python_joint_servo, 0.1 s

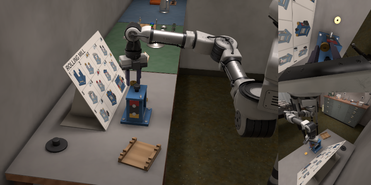R joints 66 105 -84 86 -75 96 68, 759 -204 147, 0 0 -100, -73 -69 0, 36. Torso joints 604. Base. Camera 227 910 788, 36 -79 -49, -91 -42 1
arm.servo_j([1.150, 1.831, -1.474, 1.496, -1.317, 1.682, 1.188])
arm.gripper.move(0.036)
torso.move(0.604)
base.move(0.000, 0.000, 0.000)

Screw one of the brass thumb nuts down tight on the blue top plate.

arm.servo_j([1.145, 1.798, -1.437, 1.495, -1.352, 1.717, 0.699])
